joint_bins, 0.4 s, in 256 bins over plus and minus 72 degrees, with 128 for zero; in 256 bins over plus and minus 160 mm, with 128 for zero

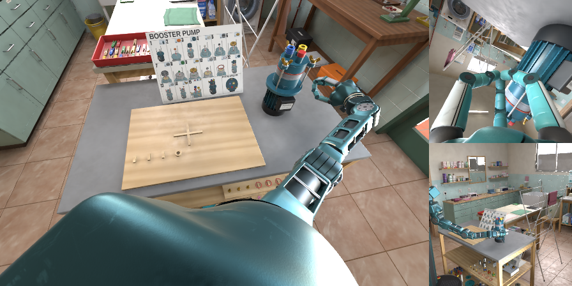R joints 15 59 42 60 -41 -159, 803 14 153, 46 85 -24, -88 48 0, 0, tips 0 -9 149, 7 4 149, -5 3 151. Torso joints 488. Base. Head 34 57. Camera 88 39 590, 45 31 -84, 56 -83 0

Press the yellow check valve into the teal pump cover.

128 128 128 128 128 128 18 128 146 116 109 116 108 148 117 108 128 128 128 128 128 128
